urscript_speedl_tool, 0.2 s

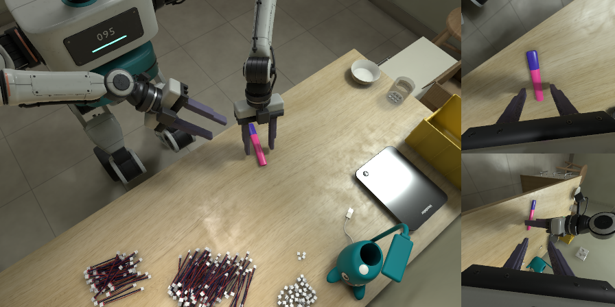R -31 714 441, 80 60 -4, 59 -77 25, 52. L 99 860 462, 9 94 -33, 97 0 26, 64. Camera 885, 1 89 46, 100 -1 0

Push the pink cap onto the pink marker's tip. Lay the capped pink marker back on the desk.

speedl(in_tool([0.000, 0.000, 0.000, 0.00, 0.00, 0.00]), a=5) # right
rq_move(152) # right
speedl(in_tool([-0.030, 0.002, -0.153, 0.00, 0.00, 0.00]), a=5) # left
rq_move(128) # left
